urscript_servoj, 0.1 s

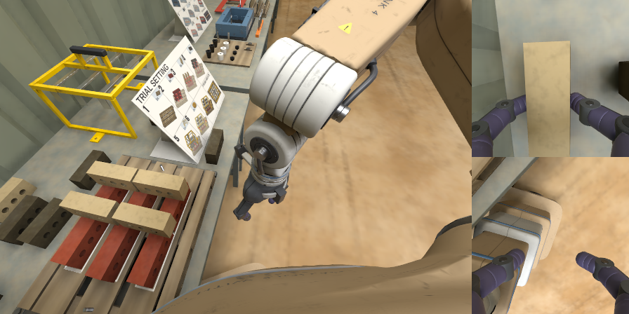R joints 113 10 -106 136 -67 8 -72, 239 -127 191, 1 -1 -100, 27 -96 1, 52, tips 0 -35 146, 0 34 146. L joints 76 65 -118 35 -42 30 135, 359 716 49, 25 5 -97, -52 -84 -18, 34, tips 0 25 145, 0 -25 146. Torso joints 601. Base. Camera 87 -19 612, 57 -19 -80, -31 -95 0
servoj([1.9795, 0.1821, -1.8417, 2.3663, -1.1631, 0.1367, -1.2514]) # right
rq_move(149) # right
set_thumb([0.000, -0.035, 0.146]) # right
set_index([0.000, 0.034, 0.146]) # right
servoj([1.3261, 1.1423, -2.0560, 0.6078, -0.7285, 0.5199, 2.3506]) # left
rq_move(187) # left
set_thumb([0.000, 0.025, 0.145]) # left
set_index([0.000, -0.025, 0.146]) # left
set_torso([0.601])
set_base([0.000, 0.000, 0.0000])

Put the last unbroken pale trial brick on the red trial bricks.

servoj([1.9794, 0.1839, -1.8420, 2.3688, -1.1629, 0.1353, -1.2508]) # right
set_index([0.000, 0.035, 0.146]) # right
servoj([1.4313, 1.1907, -2.0562, 0.6782, -0.8179, 0.4649, 2.3024]) # left
rq_move(217) # left
set_thumb([0.000, -0.006, 0.131]) # left
set_index([0.000, 0.018, 0.123]) # left
set_base([0.000, 0.000, 0.0001])
